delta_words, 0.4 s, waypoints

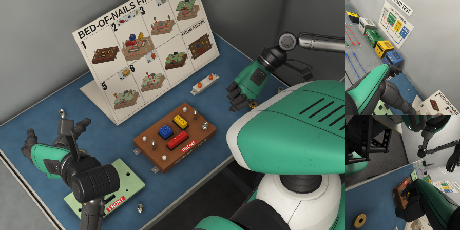R 162 1073 860, -46 87 19, -44 -4 -90, 19, tips 15 23 125, 15 71 126, 7 43 74, -10 41 66, -22 39 60. L -241 798 573, 0 40 92, 97 -23 10, 96, tips 15 12 123, 21 -106 124, 4 -106 125, -13 -107 122, -28 -104 102. Camera 1156, -1 80 61, 100 1 0

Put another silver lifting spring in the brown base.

R right 133 down 5 away 86 cw 23 tipright 2 open 1t500500500i500499500m500500500r500500500l500500500 L up 1 tipaway 0
